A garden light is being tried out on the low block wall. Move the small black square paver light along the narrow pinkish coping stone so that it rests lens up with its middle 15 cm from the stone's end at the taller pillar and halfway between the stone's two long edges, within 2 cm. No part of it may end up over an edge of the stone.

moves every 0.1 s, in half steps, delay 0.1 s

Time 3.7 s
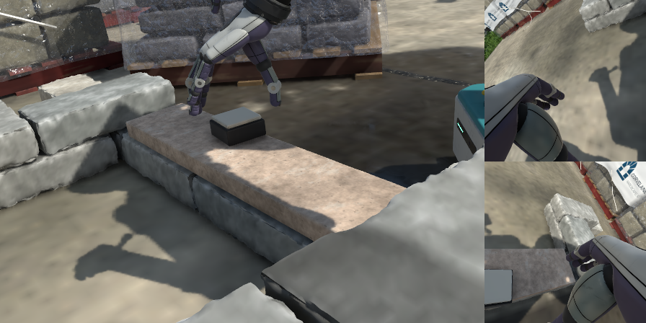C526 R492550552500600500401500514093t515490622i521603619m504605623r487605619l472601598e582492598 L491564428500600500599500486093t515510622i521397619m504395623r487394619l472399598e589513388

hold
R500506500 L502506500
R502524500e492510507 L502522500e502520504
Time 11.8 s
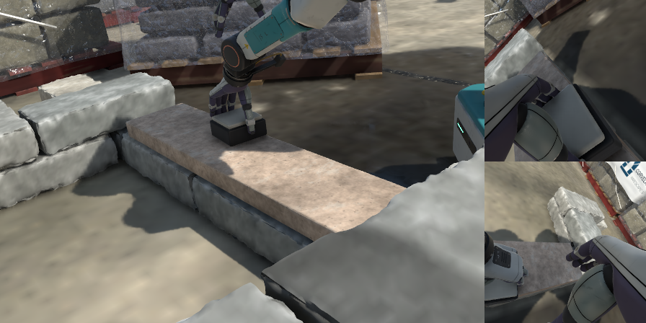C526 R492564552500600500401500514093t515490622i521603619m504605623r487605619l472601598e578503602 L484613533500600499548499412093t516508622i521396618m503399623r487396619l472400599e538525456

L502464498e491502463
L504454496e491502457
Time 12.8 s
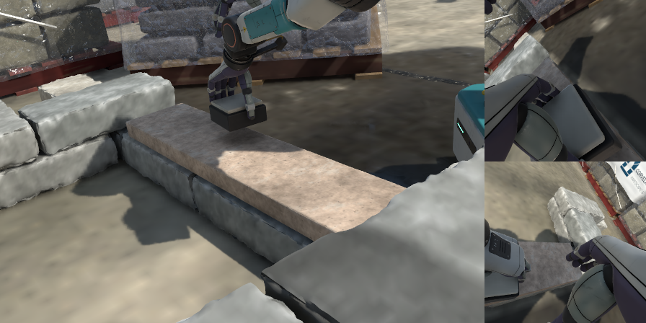C526 R492564552500600500401500514093t515490622i521603619m504605623r487605619l472601598e578503602 L485603531500600500548500412093t515508622i521396618m504399623r487396619l472401599e537526445

L507498489l500499500
L516496473500498500500
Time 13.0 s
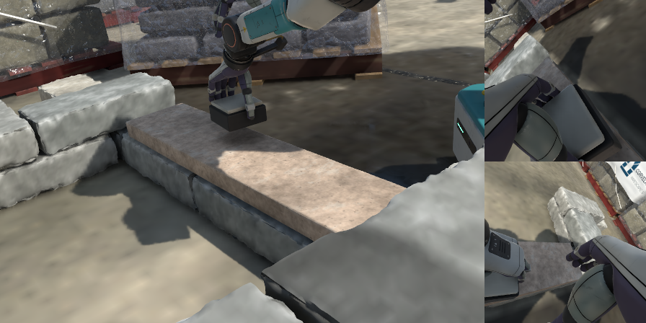C526 R492564552500600500401500514093t515490622i521603619m504605623r487605619l472601598e578503602 L485603531500600500548500412093t515508622i521396618m504399623r487395619l472398598e537526445

L528496450
L541498433500498500500m501515501l500502501
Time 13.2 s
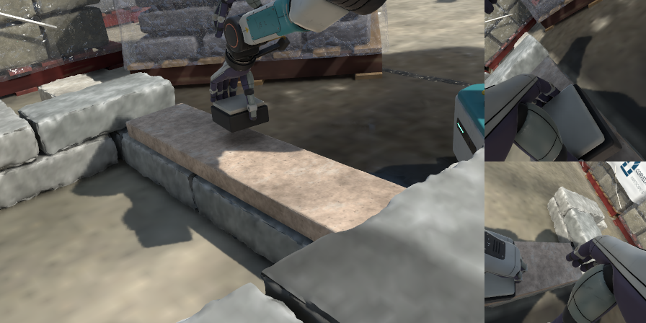C526 R492564552500600500401500514093t515490622i521603619m504605623r487605619l472601598e578503602 L487603528500600500549500413093t515508622i521396618m504399623r487395619l472398598e538527441

L548498420500498500500
L551496412500496500500
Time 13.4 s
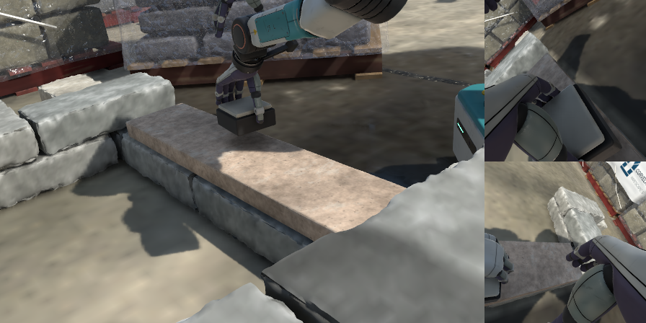C526 R492564552500600500401500514093t515490622i521603619m504605623r487605619l472601598e578503602 L491603521500600500549500413093t515508622i521396619m504399623r487395619l472399599e542530432

L553496410500496500500l500499499
L553496412500496500500
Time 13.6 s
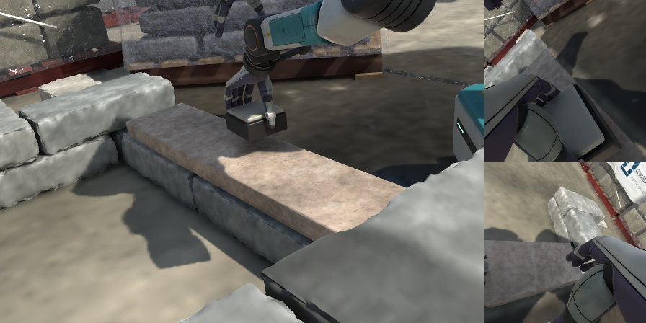C526 R492564552500600500401500514093t515490622i521603619m504605623r487605619l472601598e578503602 L497603511499600500551501414093t515508622i521396619m504399623r488395619l472400599e547531421

L553498412500496498500
L553498410500496498500l500498499
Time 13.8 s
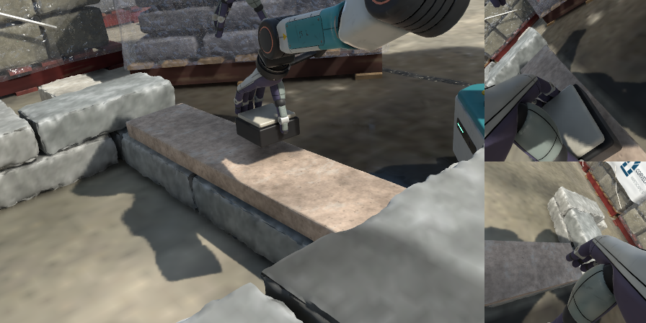C526 R492564552500600500401500514093t515490622i521603619m504605623r487605619l472601598e578503602 L503602501499600501552501415093t515508622i521396619m504399623r488395619l472399599e553531411

L553496410500496500500
L553496412498494500500
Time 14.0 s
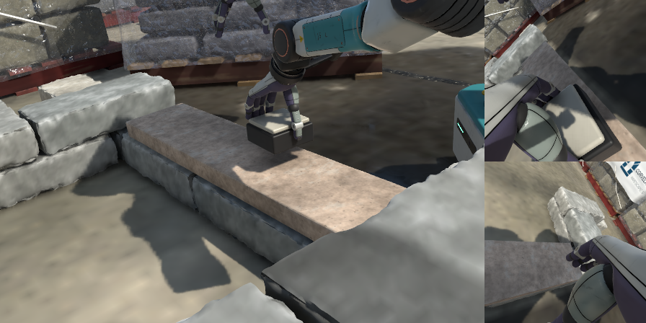C526 R492564552500600500401500514093t515490622i521603619m504605623r487605619l472601598e578503602 L509602491500600501553501415093t515508622i521396619m504399623r488395619l472399598e559529401

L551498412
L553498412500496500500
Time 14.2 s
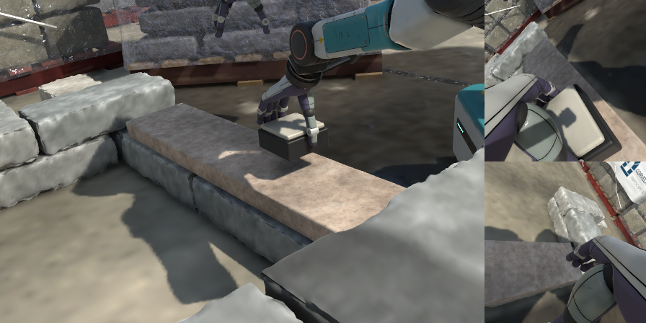C526 R492564552500600500401500514093t515490622i521603619m504605623r487605619l472601598e578503602 L515602481500600500555500417093t515508622i521396619m504399623r488395619l472397598e565527393

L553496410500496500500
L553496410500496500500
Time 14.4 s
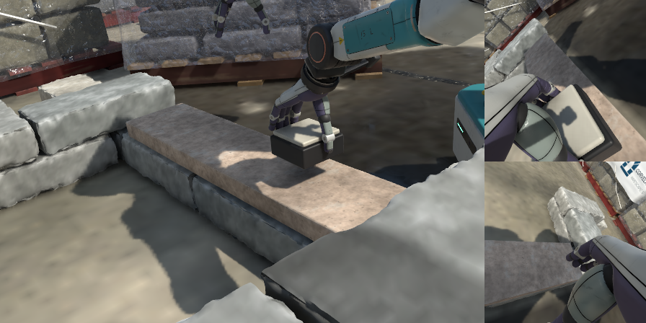C526 R492564552500600500401500514093t515490622i521603619m504605623r487605619l472601598e578503602 L521602471499600500557501418093t515508622i521396619m504399623r488395619l472397597e571522384

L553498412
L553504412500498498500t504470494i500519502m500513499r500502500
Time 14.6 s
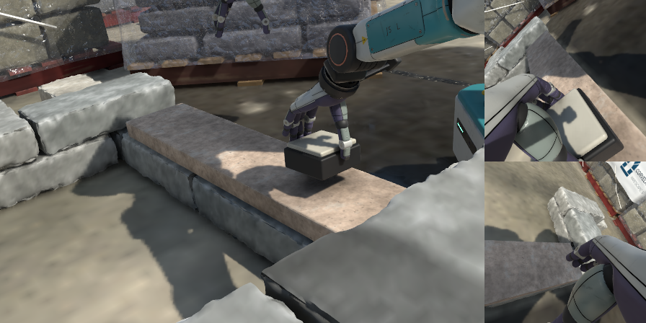C526 R492564552500600500401500514093t515490622i521603619m504605623r487605619l472601598e578503602 L527601461499600501558501418070t512491624i521406621m505405624r488400621l472397597e576517377

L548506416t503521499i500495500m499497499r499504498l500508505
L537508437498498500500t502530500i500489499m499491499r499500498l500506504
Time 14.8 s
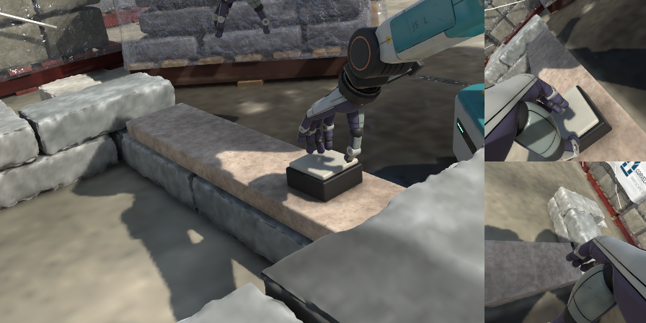C526 R492564552500600500401500514093t515490622i521603619m504605623r487605619l472601598e578503602 L533602451500600501558501419040t513470621i521417623m505414624r488402621l472397597e581510371

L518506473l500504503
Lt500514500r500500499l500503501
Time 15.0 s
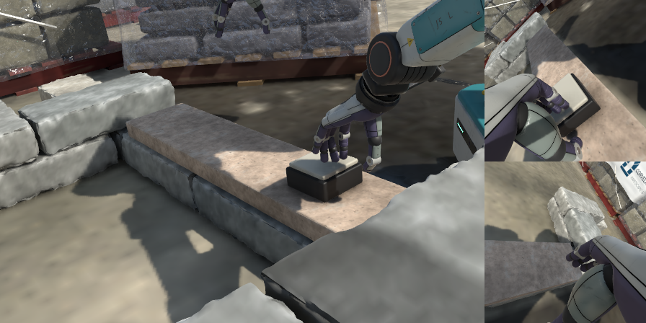C526 R492564552500600500401500514093t515490622i521603619m504605623r487605619l472601598e578503602 L537602444500600501559501419059t515486622i521412623m504411623r487404620l472403601e584506367

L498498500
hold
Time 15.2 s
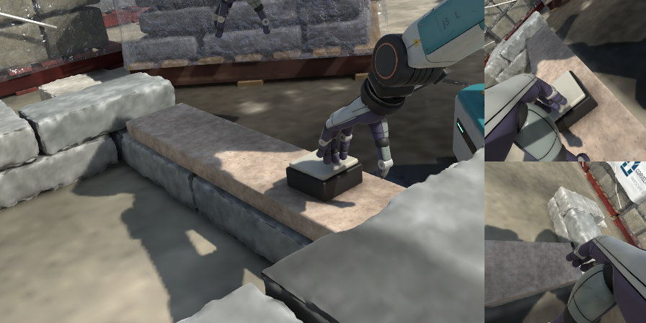C526 R492564552500600500401500514093t515490622i521603619m504605623r487605619l472601598e578503602 L538603443500600500559500419078t515499622i521406622m504405623r487403619l472403601e584506367

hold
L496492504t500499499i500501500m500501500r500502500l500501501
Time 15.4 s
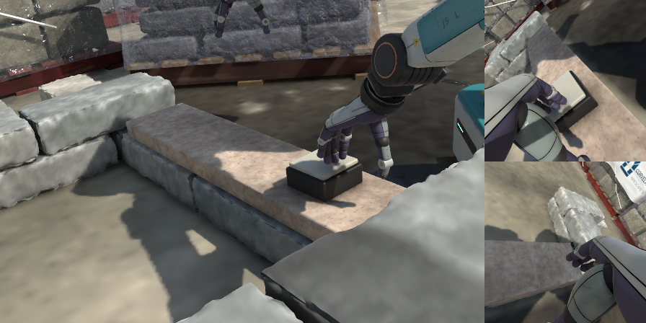C526 R492564552500600500401500514093t515490622i521603619m504605623r487605619l472601598e578503602 L538603443500600500559500419079t515500622i521406622m504405623r487404619l472405602e584506367

L491486509t500502500i500497500m500498501r500498500l500498500
L477480518t500506500i500494499m500494501r500496501l500496498
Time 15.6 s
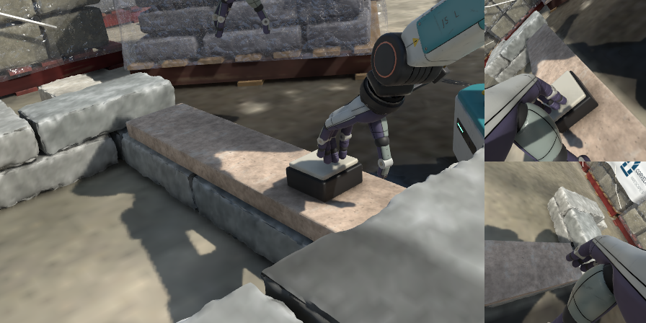C526 R492564552500600500401500514093t515490622i521603619m504605623r487605619l472601598e578503602 L538602444500600500559500419079t515500622i521406622m504405623r487405619l472406602e584506367

L466478529500498500500t500510500i501491498m500491500r500491500l500493497
L457484537t500511498i500490496m500489498r500489499l500493496
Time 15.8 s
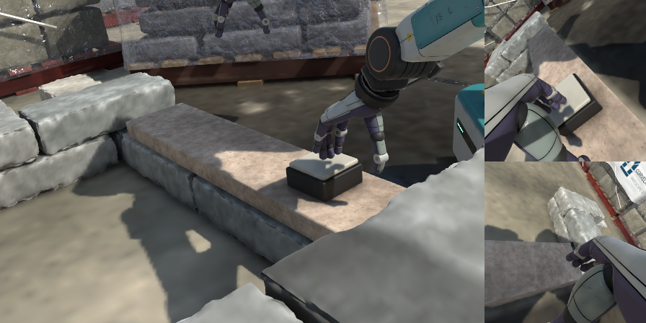C526 R492564552500600500401500514093t515490622i521603619m504605623r487605619l472601598e578503602 L535600445500600500559500419083t515501622i521404621m504403623r487403619l472404601e582506367

L451490540500498500500t500511497i500489495m500489496r500488496l500491494
L455494538t498511496i500489494m500489495r500489495l501493495
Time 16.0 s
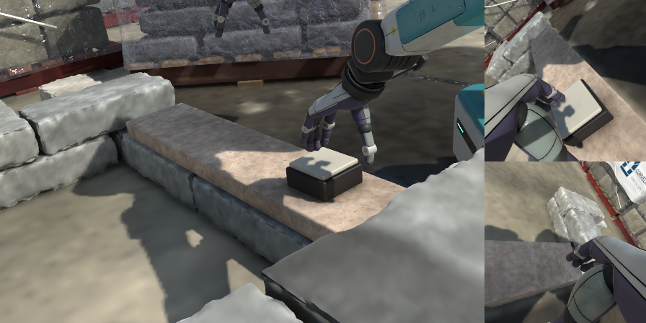C526 R492564552500600500401500514093t515490622i521603619m504605623r487605619l472601598e578503602 L531598449500600500560500420093t515508622i521398620m504397623r487397619l471400599e580508369

L466498531500498500500t499512495i500489493m500489493r500489494l500491493
L475500520t501509496i500491494
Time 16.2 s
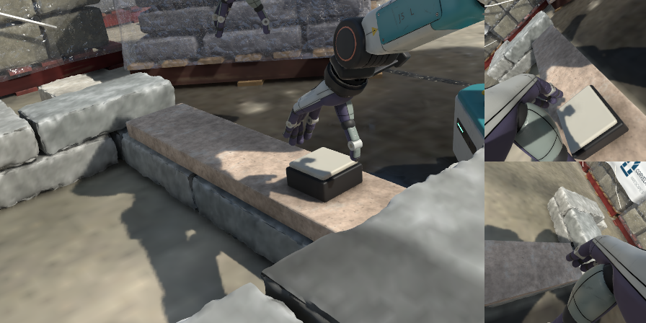C526 R492564552500600500401500514093t515490622i521603619m504605623r487605619l472601598e578503602 L525598454500600500560500420093t515515620i521391617m504390620r487390616l472394596e576511372

L485500511t501505497i500493495r500495497l500495496
L492500507l500497497
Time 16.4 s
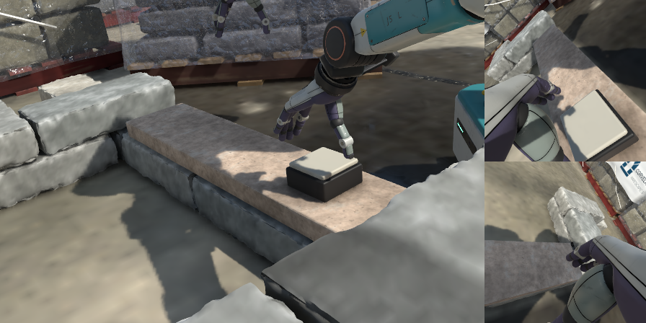C526 R492564552500600500401500514093t515490622i521603619m504605623r487605619l472601598e578503602 L522598456500600500561500421093t514522617i521384613m504384616r487383613l472390592e574513374

Li500501499
L500498500
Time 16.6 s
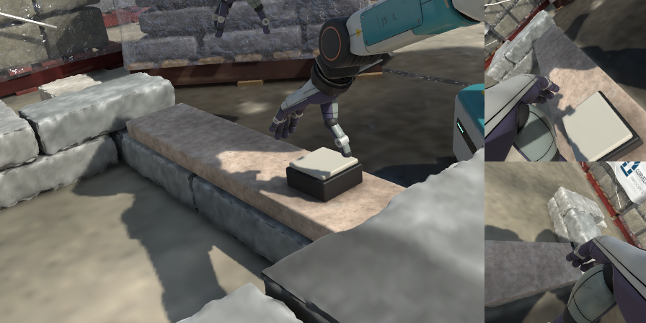C526 R492564552500600500401500514093t515490622i521603619m504605623r487605619l472601598e578503602 L521598457500600500561500421093t515523616i521381611m504382615r487382612l472388590e574514374

hold
hold
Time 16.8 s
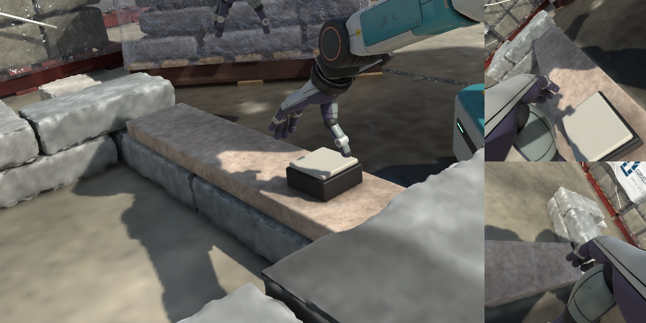C526 R492564552500600500401500514093t515490622i521603619m504605623r487605619l472601598e578503602 L521598457500600500561500421093t515523616i521383611m504382615r487381612l472387589e574514374

hold
L508510505
L517522511
